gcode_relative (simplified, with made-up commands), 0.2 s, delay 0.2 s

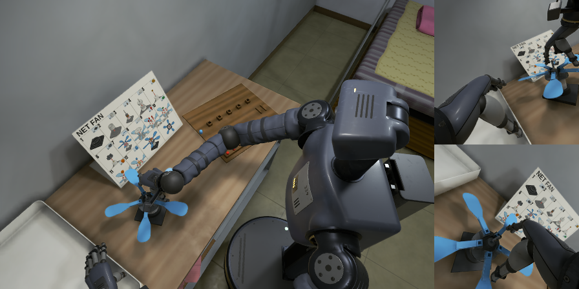R 604 -50 137, 2 -6 -100, 88 -47 4, 96, tips 15 -12 123, 23 104 125, 6 106 125, -10 40 66, -21 39 60. L 668 213 151, 16 -54 -82, -67 55 -50, 96, tips 15 12 123, 21 -106 124, 4 -106 125, -13 -107 122, -28 -104 102. Base. Camera 358 361 1088, 2 -57 -82, -99 -11 5

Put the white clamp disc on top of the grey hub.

T1 G91 G1 X-19.4 Y-26.3 Z4.8 A0.0 B0.0 C0.0 S73.7
T1 M100 (thumb) 0.1 5.8 -0.3
T1 M100 (index) 0.5 -5.2 0.0
T1 M100 (middle) 0.0 -6.2 0.0
